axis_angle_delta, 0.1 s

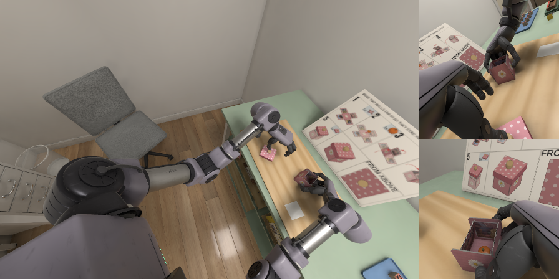R 653 -68 28, -3 66 -75, 100 0 -4, 36, tips 15 12 115, 24 81 118, 5 45 62, -12 42 56, -28 39 51. L 626 104 83, 4 -23 -97, -44 87 -23, 59, tips 15 -9 124, 24 -82 125, 5 -84 125, -11 -40 66, -27 -37 60. Base. Camera 198 55 680, 28 41 -87, 82 -57 0

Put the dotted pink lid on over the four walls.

right position: 0.0 0.1 -0.1; gripper: 2.1; thumb: 0.1 0.8 -0.1; index: 0.0 -0.8 -0.1; middle: 0.0 0.0 0.1; ring: 0.0 -0.1 0.0; little: 0.0 0.0 0.0
left position: -0.3 1.0 0.1; rotation: 0.58 0.32 0.75 3.4; gripper: 4.2; thumb: 0.0 -1.1 0.0; index: -0.1 0.6 0.0; middle: 0.0 1.1 0.0; ring: 0.0 0.0 0.0; little: 0.0 0.0 0.0
base: 0.0 0.0 0.0
